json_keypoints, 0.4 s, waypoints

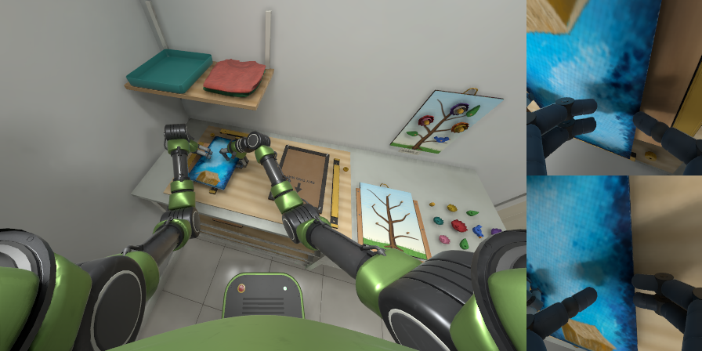R 657 154 856, 11 32 -94, -30 -89 -34, 37, tips 0 -27 130, 12 27 131, -12 27 131. L 705 296 856, 22 -43 -87, 42 85 -31, 38, tips 0 29 130, 12 -26 130, -12 -26 130. Base. Head 0 55. Camera 107 2 1538, 57 0 -82, 0 -100 0
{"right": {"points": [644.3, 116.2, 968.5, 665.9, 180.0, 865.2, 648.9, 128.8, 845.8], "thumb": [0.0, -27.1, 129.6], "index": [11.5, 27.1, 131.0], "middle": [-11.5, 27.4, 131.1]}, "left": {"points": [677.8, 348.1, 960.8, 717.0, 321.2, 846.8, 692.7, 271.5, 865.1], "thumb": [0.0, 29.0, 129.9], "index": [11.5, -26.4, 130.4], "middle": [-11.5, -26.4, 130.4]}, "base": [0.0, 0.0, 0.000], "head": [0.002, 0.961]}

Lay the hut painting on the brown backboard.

{"right": {"points": [616.4, 10.5, 971.8, 643.1, 70.2, 867.7, 622.9, 24.2, 849.8], "thumb": [0.0, -26.8, 129.7], "index": [11.5, 23.8, 130.1], "middle": [-11.5, 22.5, 129.1]}, "left": {"points": [671.4, 236.2, 962.9, 703.7, 198.6, 851.6, 682.4, 164.1, 865.3], "thumb": [0.0, 23.6, 128.0], "index": [11.5, -26.5, 130.3], "middle": [-11.5, -26.5, 130.3]}, "head": [0.001, 0.960]}
